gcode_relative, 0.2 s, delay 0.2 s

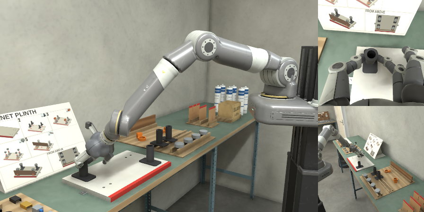R 820 236 77, 64 -32 -70, -44 -90 1, 26, tips 0 -26 175, 30 94 177, 0 24 177, -30 94 176. Base. Camera 364 1284 535, 15 -97 -20, -99 -15 1

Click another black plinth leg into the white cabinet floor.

G91 G1 X0.0 Y0.0 Z0.0 A0.0 B0.0 C0.0 S31.5
M100 (thumb) 0.0 -2.1 1.0
M100 (middle) 0.0 4.1 0.6
